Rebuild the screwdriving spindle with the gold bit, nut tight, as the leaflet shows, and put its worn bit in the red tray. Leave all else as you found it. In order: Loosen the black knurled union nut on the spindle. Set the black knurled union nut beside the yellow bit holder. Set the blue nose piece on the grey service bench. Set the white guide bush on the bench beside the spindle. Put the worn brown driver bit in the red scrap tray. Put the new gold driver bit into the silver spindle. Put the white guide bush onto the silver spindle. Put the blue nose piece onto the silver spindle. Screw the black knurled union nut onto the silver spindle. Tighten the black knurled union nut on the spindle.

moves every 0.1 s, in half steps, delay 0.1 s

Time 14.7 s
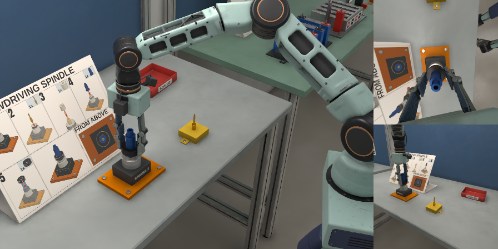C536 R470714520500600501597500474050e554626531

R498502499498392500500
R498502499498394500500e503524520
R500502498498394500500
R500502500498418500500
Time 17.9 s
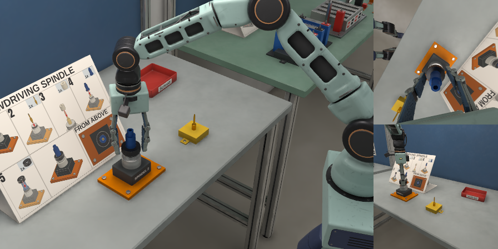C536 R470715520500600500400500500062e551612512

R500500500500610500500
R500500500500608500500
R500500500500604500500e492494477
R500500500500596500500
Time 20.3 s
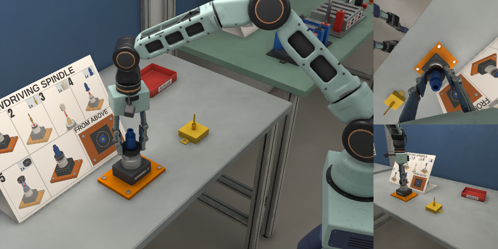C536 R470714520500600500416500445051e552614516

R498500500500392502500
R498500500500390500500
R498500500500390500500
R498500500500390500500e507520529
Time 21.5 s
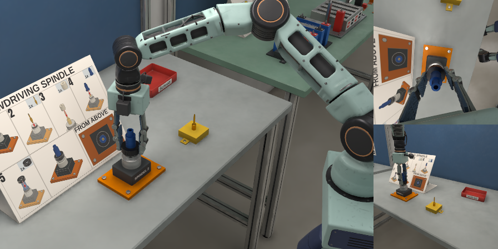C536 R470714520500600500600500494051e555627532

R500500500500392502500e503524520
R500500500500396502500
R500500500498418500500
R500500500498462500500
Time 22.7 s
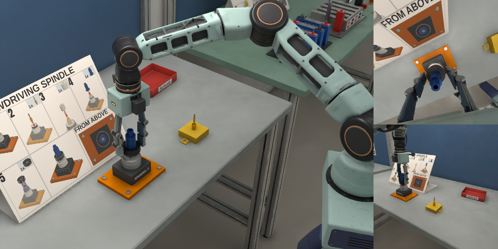C536 R470714520500600500576500565062e555631535

R500500500500584500500e500486490
R500498498500604500500
R500500498498610499500
R500498500500610498500e496480482
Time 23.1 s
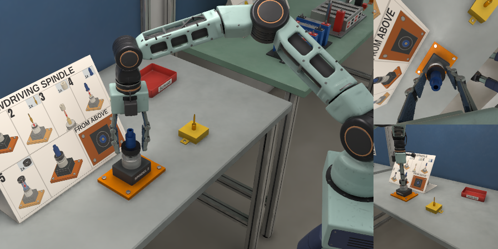C536 R470714520500600500600500498062e555627532

R500500500500610500500
R500500500500606500500
R500500498500606500500e497482480
R500500500500608500500
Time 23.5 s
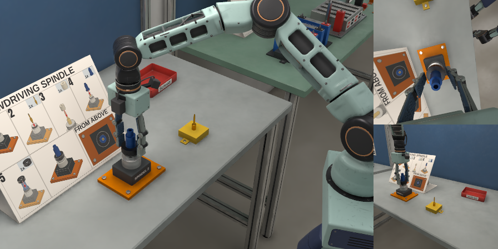C536 R470714520500600500566500425062e554622528

R500500500500610500500
R500498500500610498500
R500498500500608498500e495484481
R500500500500608500500
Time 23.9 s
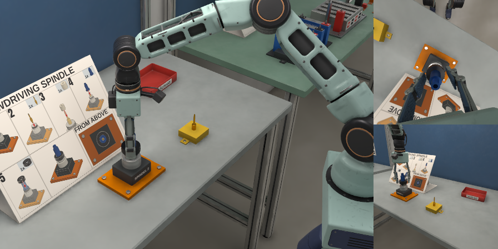C536 R470714520500600500488500401062e553618523

R500500500500608500500
R500500500500608500500
R500500500500608500500e496488476
R500500500500610500500
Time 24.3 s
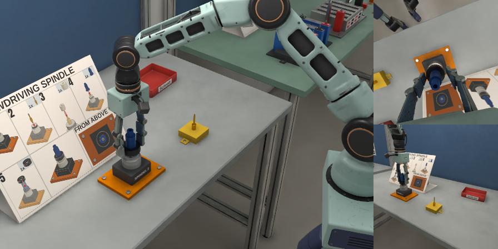C536 R470714520500600500419500442062e552615517

R500500500500610500500
R500498498500608500500e494488475
R500500498500608500500
R500500500500610500500
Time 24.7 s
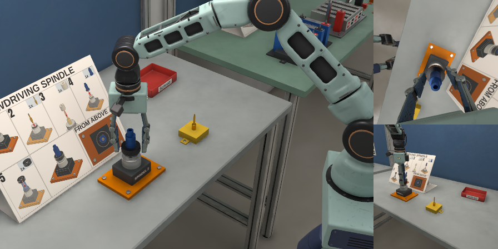C536 R470714520500600500402500521062e550612511

R500500500500608500500
R500500500500604500500e492494477
R500500500500600500500
R500500500502562500500
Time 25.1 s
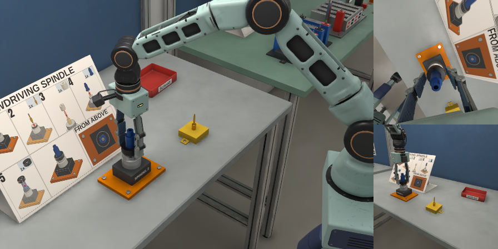C536 R470714520500600500448500585062e549610505

R500500500502520500500
hold
hold
R500500500500498500460
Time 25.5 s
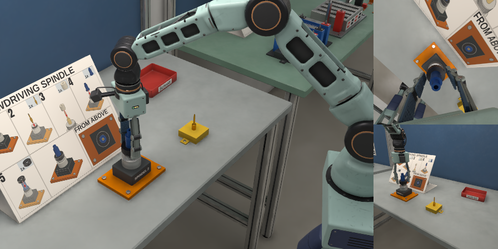C536 R470714520500600500456500590062e549610504

R500500500500500500460
R500500500500500500460
R500500498500500500460
R500500500500500500490
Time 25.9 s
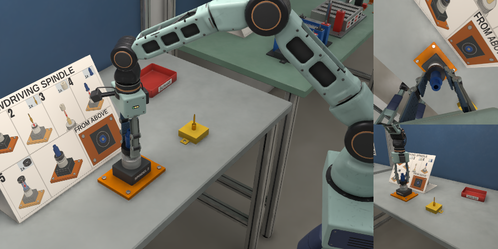C536 R470714520500600500455500590050e549610504

R500500500500500500490
R500500500500492500490
R500500500500454500500
R500500500500416500500e506506527
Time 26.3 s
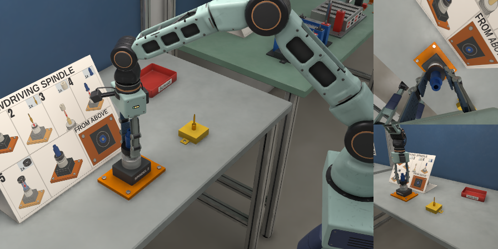C536 R470714520500600500443500582050e549610505

R500500500500396500500
R500500500498392500500
R500500500498390500500
R500500500500392500500
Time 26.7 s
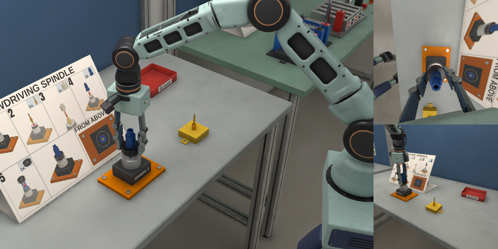C536 R470714520500600500401500516050e551612511

R498500500500390500500e505516532
R498500500500394500500
R498500500500390500500
R498500500500390500500
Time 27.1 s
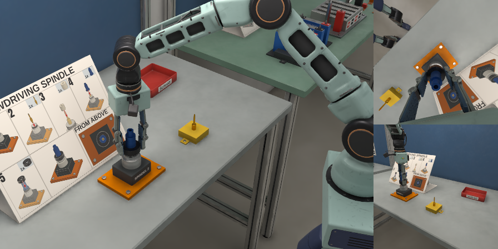C536 R470714520500600500423500436050e552614517

R498500500500392500500e505518530
R496500501500392500500
R496500501500390500500
R496500501500392500500e505522528
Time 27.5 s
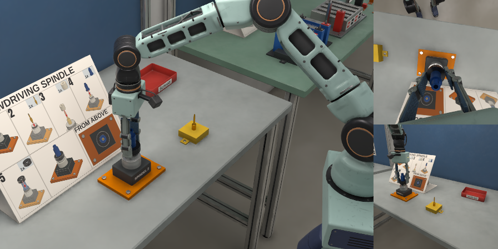C536 R470714520501600500496500400050e553618523

R498500500499394502500
R498500500499390502500
R498500499500390500500
R498500499500390500500e501524522
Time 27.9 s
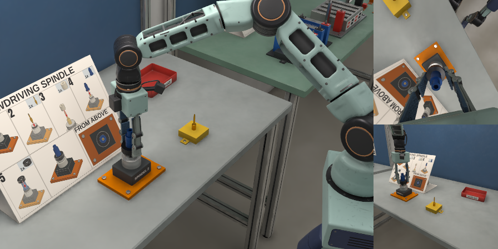C536 R470714520500600500570500429050e554622528

R498500499499392502500
R498500499499392502500
R498500499500390502500e503524520
R500500500500392500500
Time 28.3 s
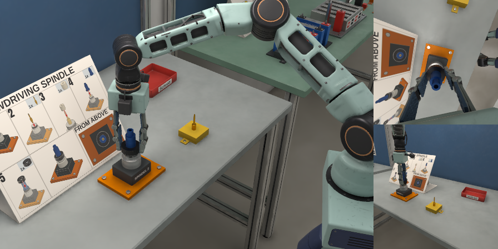C536 R470714520500600500600500504050e555627533

R500502500500392500500
R500500500500402502500e502520516
R500496500500438500500
R500494500500480500500
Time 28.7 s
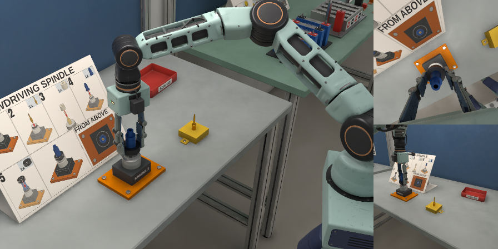C536 R470713521500600500575500566050e555632536

hold
hold
hold
R500492500
R502484500
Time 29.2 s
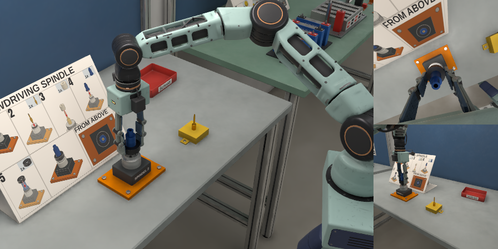C536 R470713520500600500575500566050e555631536

R502472500
R500460500
R500450500
R498446500
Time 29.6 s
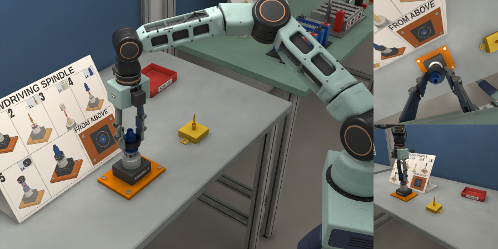C536 R470706520500600500575500566050e556627534

R500444500
R504446501
R527456516e527482510
R553470535
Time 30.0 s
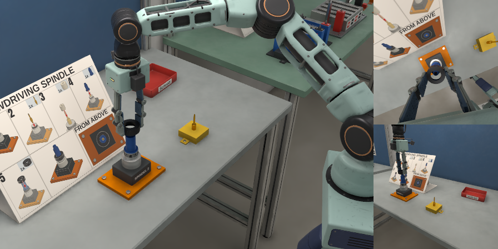C536 R471694521500600500575500567050e559623533

R571500547
R578528549
R572554544
R567568541
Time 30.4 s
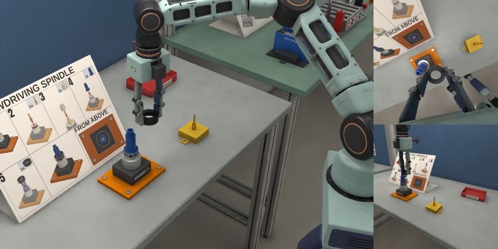C536 R487696531499600501575500566050e575619542

R560582537e548522538
R553586531
R548590528
R545590526
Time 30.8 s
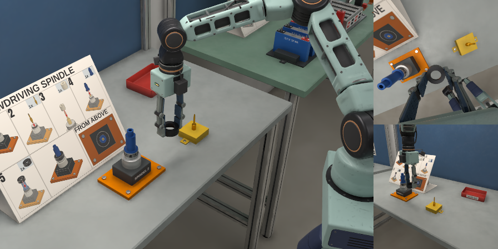C536 R499715539500600500575500566050e584624549

R533584519e517534527
R524578513
R512558507
R504540501
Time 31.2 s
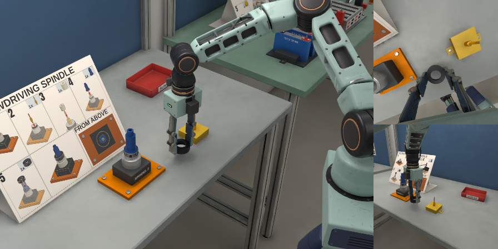C536 R506733543500600500575500566050e586631554

R500524500500500500500
R500518500
R500510500
hold
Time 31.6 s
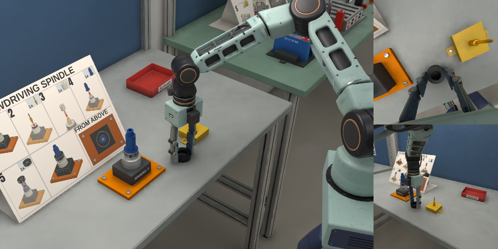C536 R506739543500600500575500566050e585633554

hold
R500504500500500500516
hold
hold
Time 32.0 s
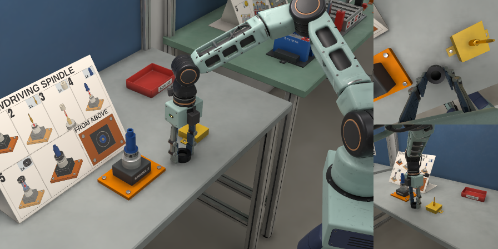C536 R506739543500600500575500566056e584633554

hold
hold
hold
R500496500
R500486500
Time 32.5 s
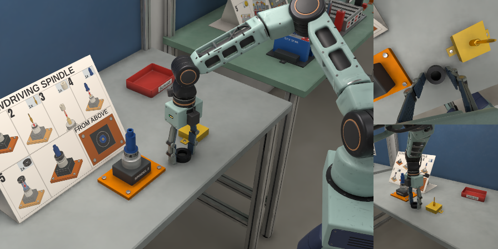C536 R506739543500600500575499566066e585633554

R500470500
R500454500
R495446495503498505500e518472490
R487442487511492514500e523460484
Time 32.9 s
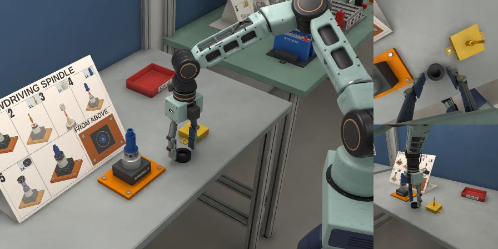C536 R506731543500600501575500566066e587628552

R482444476517488519500
R473446465518486523500
R469450458518486523500
R466452453520486522500
